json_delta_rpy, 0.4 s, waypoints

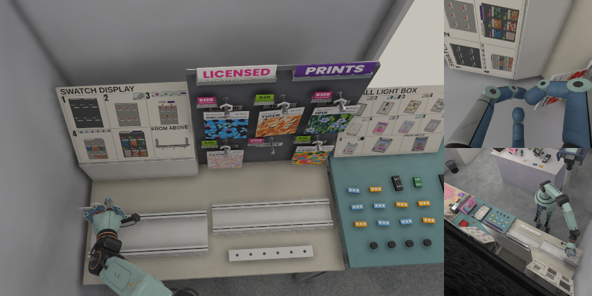R 579 551 246, 88 18 -45, -48 35 -81, 16, tips 0 9 132, 17 9 108, -17 10 107. Base. Camera 207 200 1425, 41 -2 -91, -5 -100 0

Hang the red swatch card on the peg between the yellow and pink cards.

{"arm": {"position": {"x": -0.8, "y": 7.8, "z": -42.2}, "rotation": {"roll": 0.4, "pitch": -1.0, "yaw": 0.0}, "thumb": {"thumb_x": 0.0, "thumb_y": -0.2, "thumb_z": -0.8}, "index": {"index_x": -0.3, "index_y": 0.8, "index_z": 0.5}, "middle": {"middle_x": 0.2, "middle_y": -0.1, "middle_z": 0.7}}, "base": {"forward": -0.1, "left": 0.0, "turn_left": 0.0}}
